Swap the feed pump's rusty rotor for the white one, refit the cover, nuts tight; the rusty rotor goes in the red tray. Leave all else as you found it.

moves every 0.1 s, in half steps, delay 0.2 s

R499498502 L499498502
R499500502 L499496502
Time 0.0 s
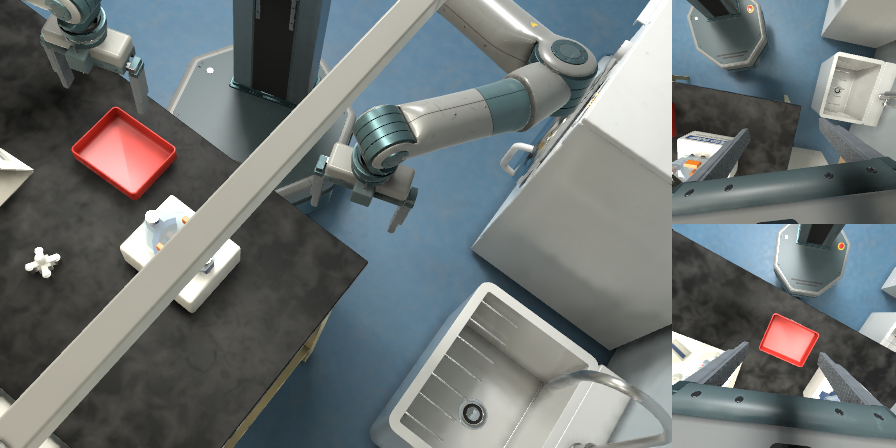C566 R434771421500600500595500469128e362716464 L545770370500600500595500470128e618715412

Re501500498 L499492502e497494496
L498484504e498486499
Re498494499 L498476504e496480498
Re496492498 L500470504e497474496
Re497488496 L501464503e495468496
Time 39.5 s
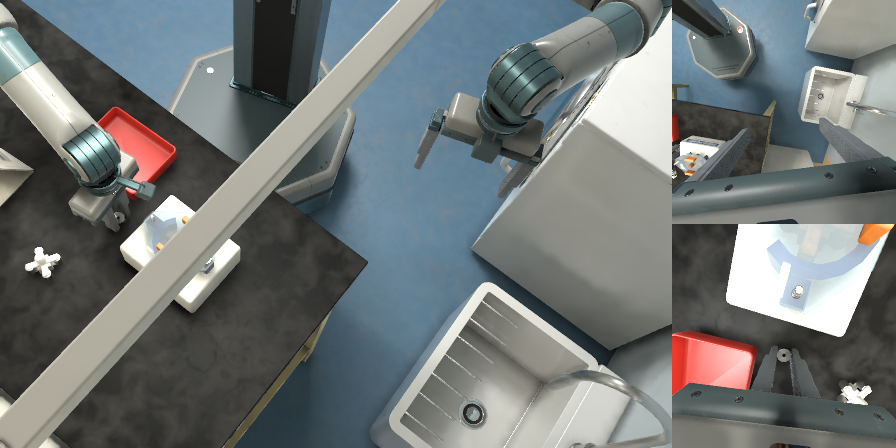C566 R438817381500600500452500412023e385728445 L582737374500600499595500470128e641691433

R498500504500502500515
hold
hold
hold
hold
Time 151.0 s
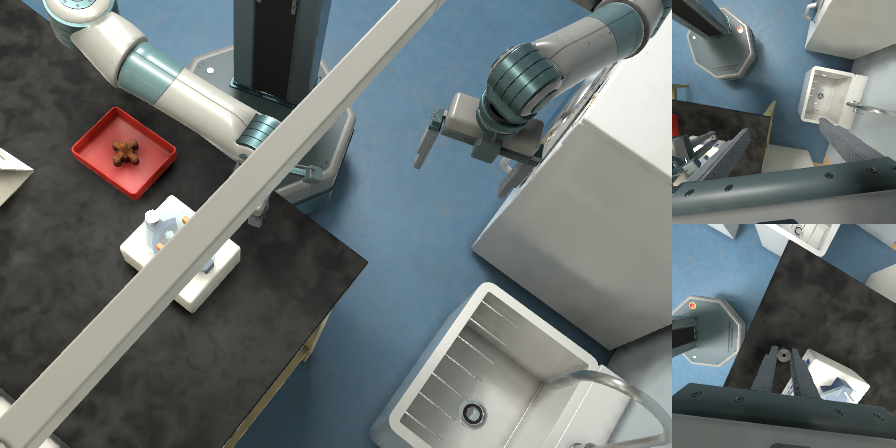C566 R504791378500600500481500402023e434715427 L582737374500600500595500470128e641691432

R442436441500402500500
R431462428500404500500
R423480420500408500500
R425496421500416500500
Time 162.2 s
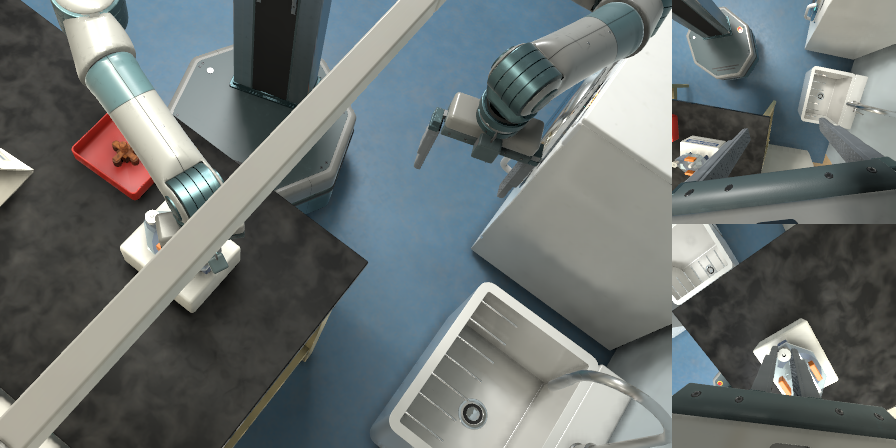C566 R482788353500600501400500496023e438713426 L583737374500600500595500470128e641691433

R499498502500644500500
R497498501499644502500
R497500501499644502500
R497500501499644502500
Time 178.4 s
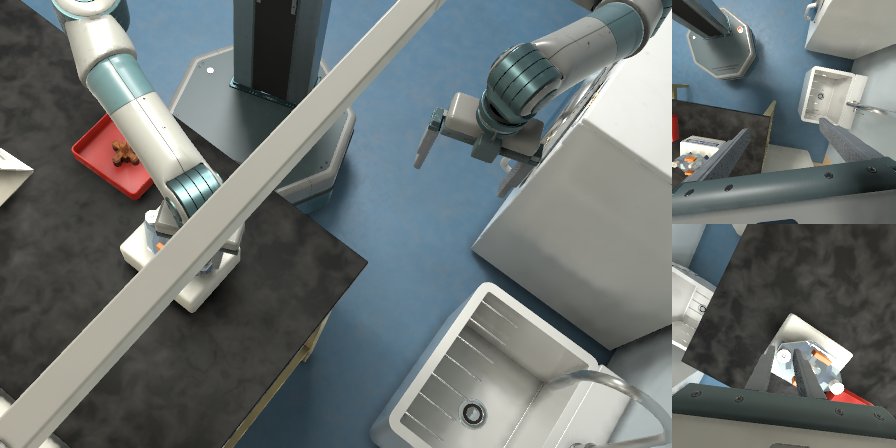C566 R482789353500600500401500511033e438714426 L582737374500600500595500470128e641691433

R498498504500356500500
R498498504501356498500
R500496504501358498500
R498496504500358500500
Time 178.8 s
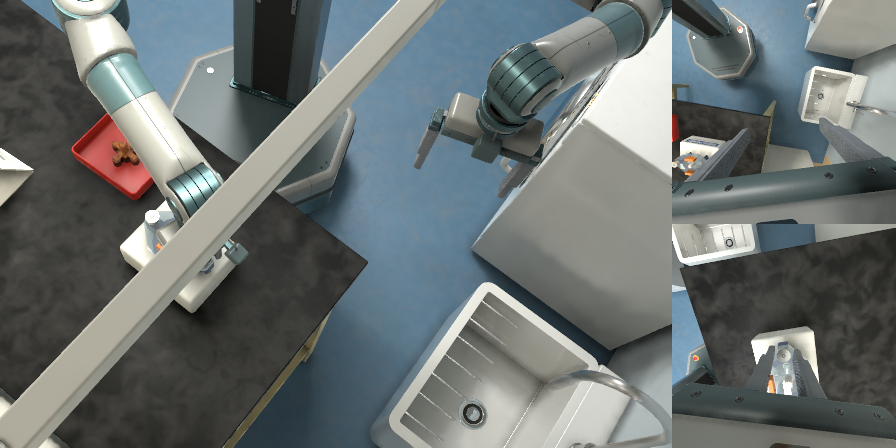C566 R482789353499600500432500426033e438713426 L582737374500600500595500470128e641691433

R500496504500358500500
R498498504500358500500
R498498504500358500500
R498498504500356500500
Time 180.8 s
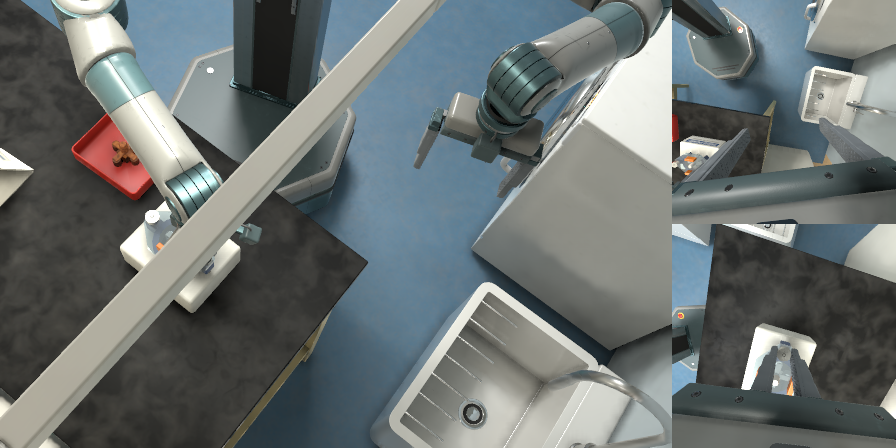C566 R482789353500600501443500418024e438713426 L582737374500600500595500470128e641691433

R499498502498644499500
R499498502497644501500
R499498502499644502500
R499498502499644502500
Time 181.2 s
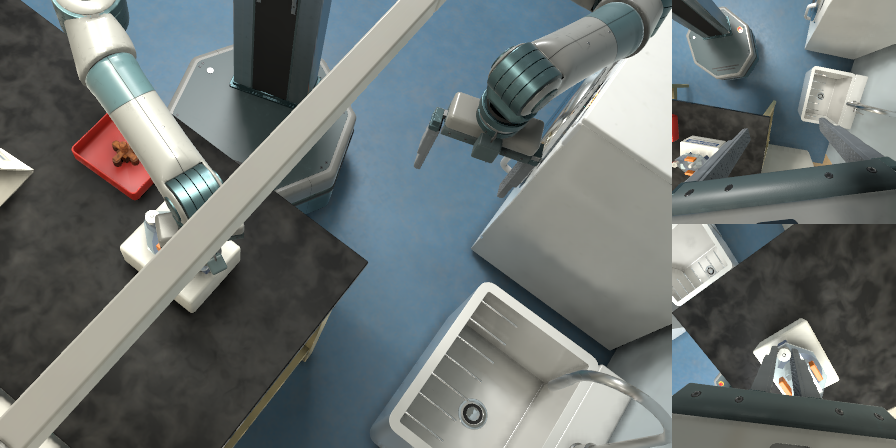C566 R482789353500600501400500497024e438713426 L582737374500600500595500470128e641691433

R499498502499644502500
R499498502499644502500e513510502
R499498502500644500500
R498498504498638499500
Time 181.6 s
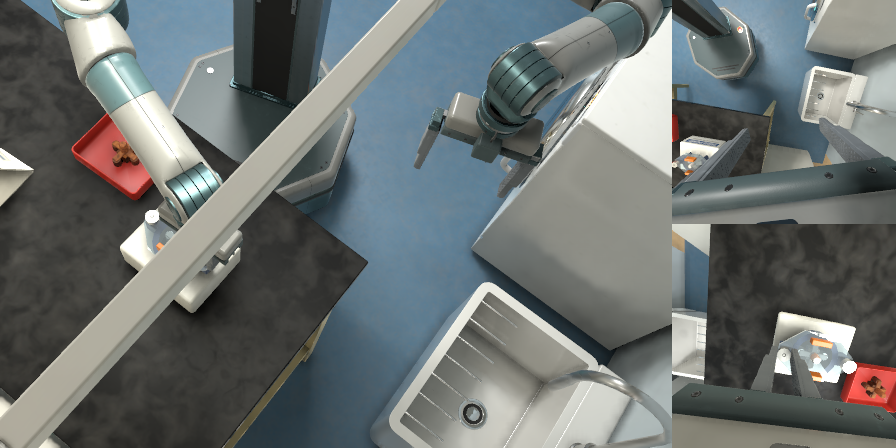C566 R482789353500600500430500572024e438713426 L582737374500600500595500470128e641691433

R499498502498614499500
R498498504500478500500
hold
hold
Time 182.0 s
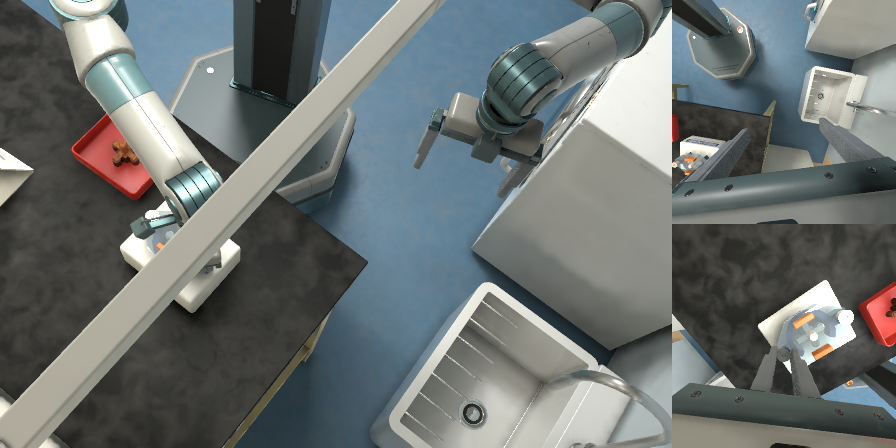C566 R482789353500600500484500599024e437714426 L582737374500600500595500470128e641691433

hold
hold
R498498504500510500514
R498498504500524500500
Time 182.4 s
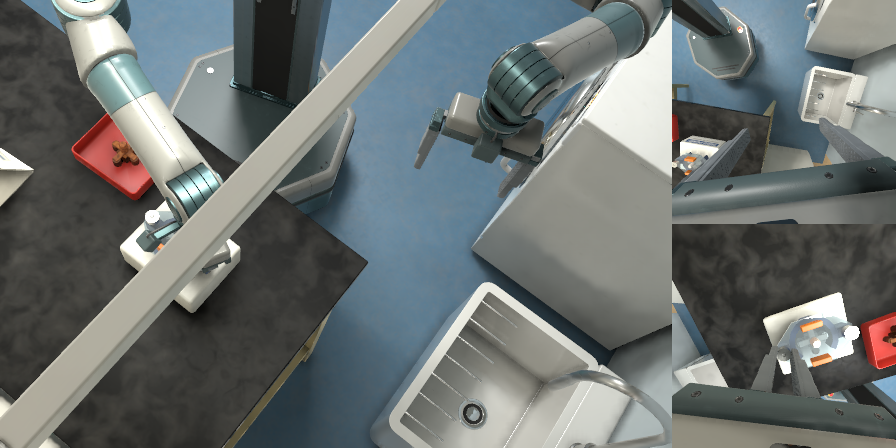C566 R482789353500600501456499590023e438714426 L583737374500600500595500470128e641691433

R498498504500524500500
hold
hold
hold
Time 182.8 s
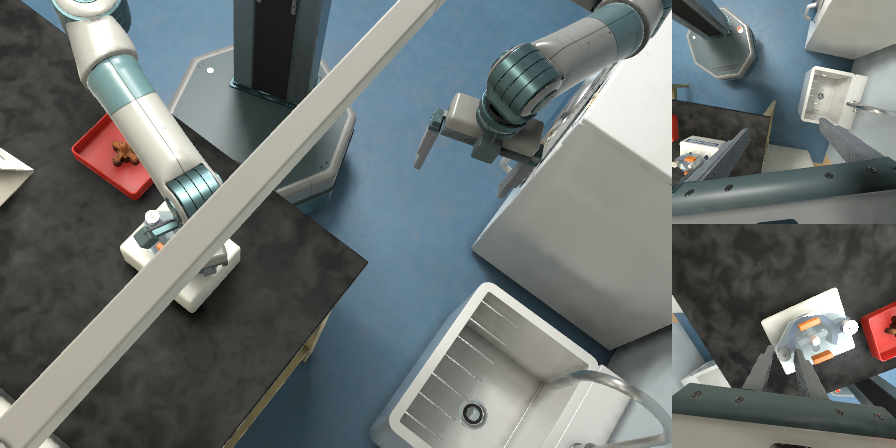C566 R482789353500600501466499594037e438714426 L582737374500600500595500470128e641691433

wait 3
R498480504
R498458504
R498428504
R499406506498500499500
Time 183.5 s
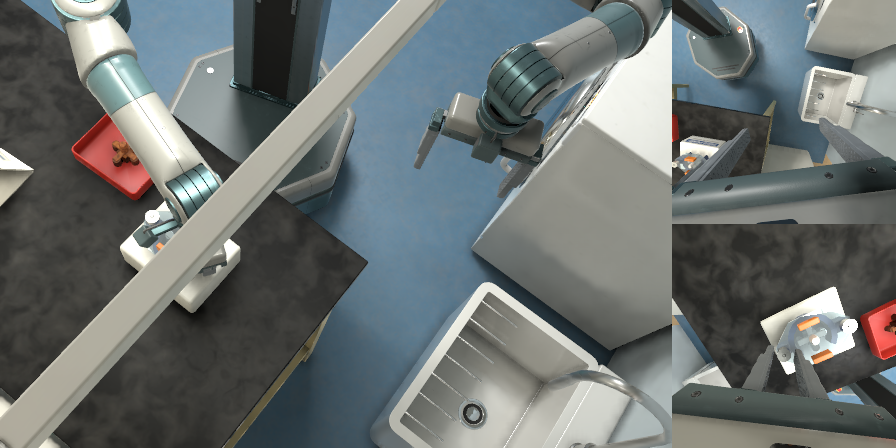C566 R482788353500600501466499594037e438713426 L582737374500600500595500470128e641691433

R499392506
R496392507498500499532
R496406507
R496428507
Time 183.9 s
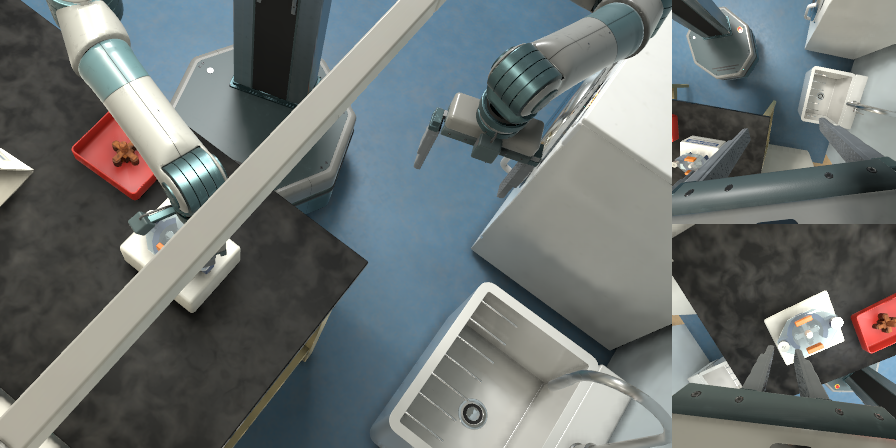C566 R482773353500600500466500594037e435704426 L582737374500600500595500470128e641691433

R498456508
R499478506
hold
R498496504
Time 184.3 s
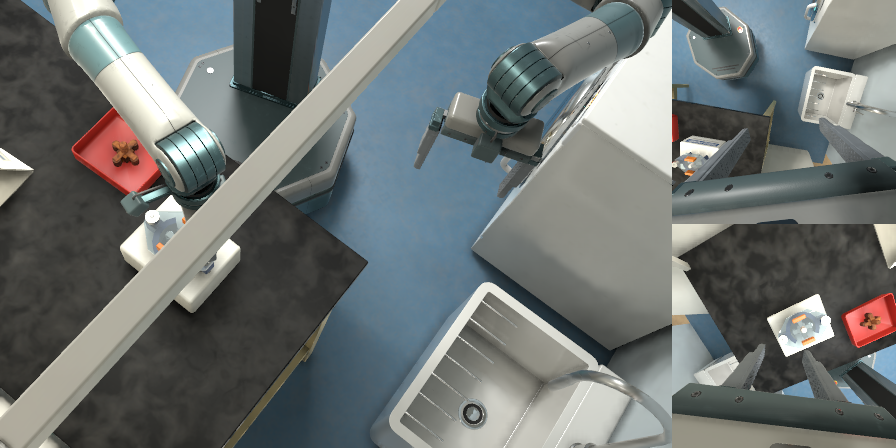C566 R482762354500600500466500594069e435699426 L582737374500600500595500470128e641691433

hold
hold
hold
hold
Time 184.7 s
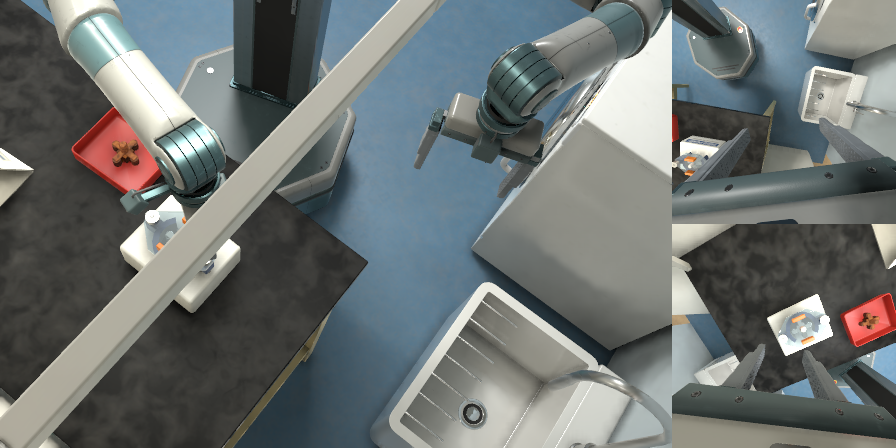C566 R482761354500600500466500594069e435698426 L582737374500600500595500470128e641691433

hold
hold
hold
hold
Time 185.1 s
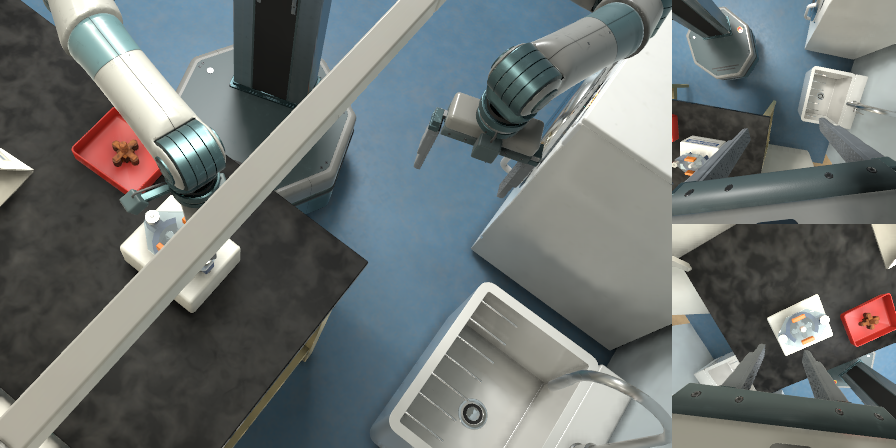C566 R482761354500600500466500594069e435698426 L582737374500600500595500470128e641691433

hold
hold
hold
hold
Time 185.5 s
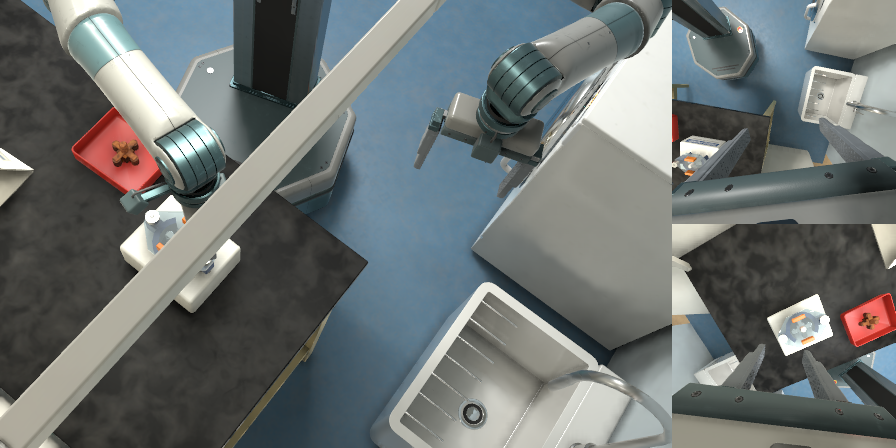C566 R482761354500600500466500594069e435698426 L582737374500600500595500470128e641691433

done
